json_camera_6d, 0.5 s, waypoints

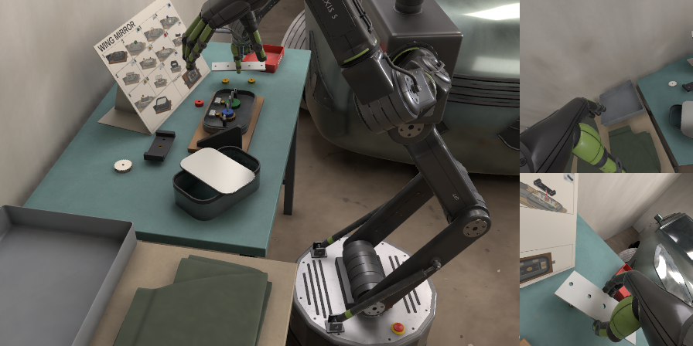R -72 -366 1864, 0 76 65, -4 -65 76, 51, tips 15 15 124, 24 80 126, 6 80 126, -10 42 56, -22 41 51. L -56 -196 929, -1 77 63, 100 -4 7, 96, tips 15 12 123, 21 -106 124, 4 -106 125, -13 -107 122, -28 -104 102. Base. Camera 1791, 1 -77 -63
{"right": {"position": [-0.072, -0.366, 1.864], "rotation": [-0.999, 0.029, -0.028, -0.040, -0.645, 0.763], "gripper": 0.051, "thumb": [0.015, 0.015, 0.124], "index": [0.024, 0.080, 0.126], "middle": [0.006, 0.080, 0.126], "ring": [-0.010, 0.042, 0.056], "little": [-0.022, 0.041, 0.051]}, "left": {"position": [-0.056, -0.196, 0.929], "rotation": [-0.079, -0.633, 0.770, 0.997, -0.045, 0.065], "gripper": 0.096, "thumb": [0.015, 0.012, 0.123], "index": [0.021, -0.106, 0.124], "middle": [0.004, -0.106, 0.125], "ring": [-0.013, -0.107, 0.122], "little": [-0.028, -0.104, 0.102]}, "base": [0.000, 0.000, 0.000]}

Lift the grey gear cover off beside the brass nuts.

{"right": {"position": [-0.072, -0.333, 1.892], "rotation": [-0.999, 0.032, -0.032, -0.045, -0.644, 0.764], "gripper": 0.036, "thumb": [0.017, 0.037, 0.120], "index": [0.023, 0.068, 0.123], "middle": [0.005, 0.068, 0.122], "ring": [-0.010, 0.043, 0.056], "little": [-0.021, 0.041, 0.051]}, "left": {"position": [-0.056, -0.197, 0.929], "rotation": [-0.079, -0.634, 0.770, 0.997, -0.045, 0.065], "gripper": 0.096, "thumb": [0.015, 0.012, 0.123], "index": [0.021, -0.106, 0.124], "middle": [0.004, -0.106, 0.125], "ring": [-0.013, -0.107, 0.122], "little": [-0.028, -0.104, 0.102]}, "base": [0.000, 0.000, 0.000]}
